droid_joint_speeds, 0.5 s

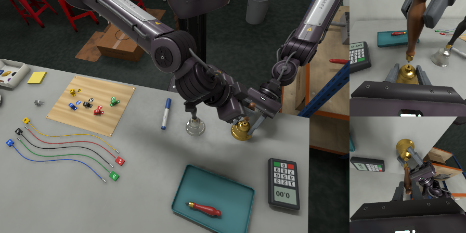R joints 118 31 -127 79 -24 43 -96, 630 -55 164, 12 66 -74, -98 18 1, 20. L joints 93 29 -124 86 5 4 -87, 634 -48 44, 45 -77 -45, -87 -50 0, 46. Torso joints 618. Camera 837 -256 618, -49 0 -87, 27 95 -15

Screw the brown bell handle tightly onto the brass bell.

[-0.03, 0.01, 0.03, 0.00, -0.02, -0.01, -0.04, 0.87, 0.00, 0.00, 0.00, 0.00, 0.00, 0.00, 0.00, 0.61, 0.001]
